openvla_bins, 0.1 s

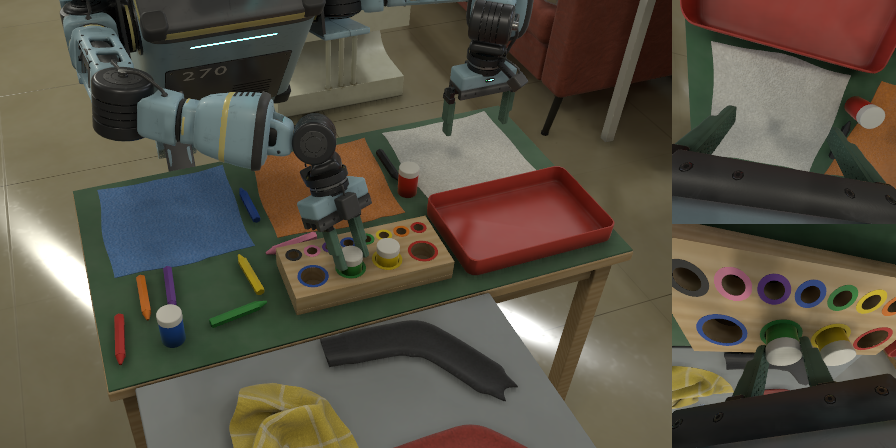R 25 53 1297, 28 90 34, 75 -43 50, 38. L 267 -195 1498, -1 75 67, -94 22 -27, 110. Base. Camera 1731, 1 -75 -67

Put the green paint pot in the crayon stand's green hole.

128 128 128 128 128 128 120 128 128 128 128 128 128 255 128 128 128
